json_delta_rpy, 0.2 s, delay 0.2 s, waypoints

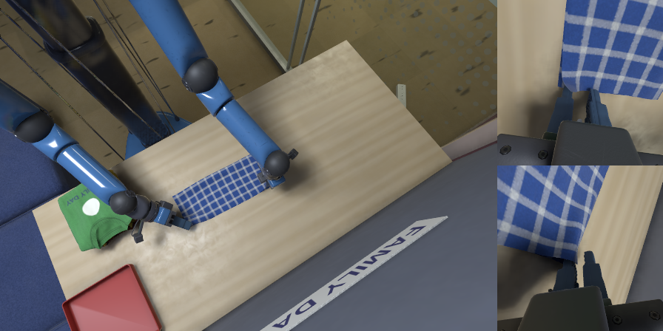R 537 -16 32, 56 44 -70, 53 45 72, 13. L 551 317 26, -7 0 -100, -100 6 7, 20. Base. Camera 721 128 993, -25 15 -96, 54 84 0

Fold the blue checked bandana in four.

{"right": {"position": {"x": 8.0, "y": -10.4, "z": 0.4}, "rotation": {"roll": -0.3, "pitch": -0.4, "yaw": -0.1}}, "left": {"position": {"x": 9.0, "y": 0.3, "z": -0.4}}}
